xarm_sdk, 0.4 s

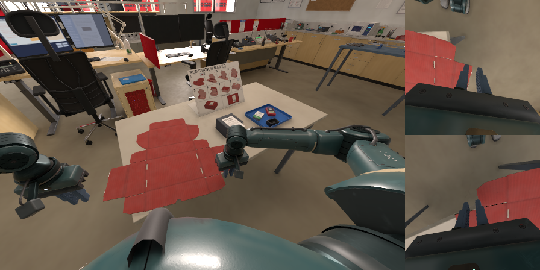R 370 -208 49, 0 0 -100, 0 100 0, 15. L 365 280 141, -1 -1 -100, 1 100 -1, 18. Base. Head -16 43. Camera 109 -22 548, 70 -20 -68, -27 -96 0
right.set_servo_cartesian([369.6, -208.0, 48.5, -179.7, -0.3, 180.0])
right.set_gripper_position(115)
left.set_servo_cartesian([364.5, 279.6, 141.3, -179.7, -0.7, 179.6])
left.set_gripper_position(136)
base.move(0.0, 0.0, 0.0)
head.move(-15.9, 43.0)

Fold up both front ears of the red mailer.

right.set_servo_cartesian([370.8, -207.3, 41.5, -179.7, -0.3, 180.0])
right.set_gripper_position(0)
left.set_servo_cartesian([366.7, 235.0, 69.1, -179.4, -0.5, 179.6])
left.set_gripper_position(0)
base.move(0.0, -0.1, 0.0)
head.move(-15.8, 43.0)
